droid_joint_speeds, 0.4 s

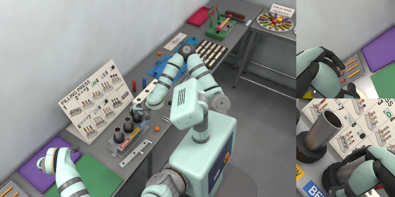R joints 123 56 -109 132 -146 75 -93, 458 -78 118, 2 0 -100, 99 11 2, 49, tips 14 10 105, 20 72 106, 6 72 105. L joints 51 122 -20 108 127 -83 61, 452 440 334, 0 0 -100, -97 -26 0, 21, tips 14 -16 90, 14 -62 92, 5 -37 63. Torso joints 180. Base. Camera -70 550 1181, 39 -54 -75, -81 -59 0

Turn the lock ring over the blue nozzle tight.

[0.07, -0.64, 0.11, -0.56, 0.55, 1.22, 0.95, 0.58, -0.003, 0.003, -0.002, 0.000, 0.000, 0.000, 0.000, 0.000, 0.000, 0.00, 0.00, 0.01, 0.01, 0.00, 0.00, 0.01, 0.74, 0.000, 0.000, 0.000, 0.000, 0.000, 0.000, 0.000, 0.000, 0.000, 0.001, 0.000, 0.000, 0.000]
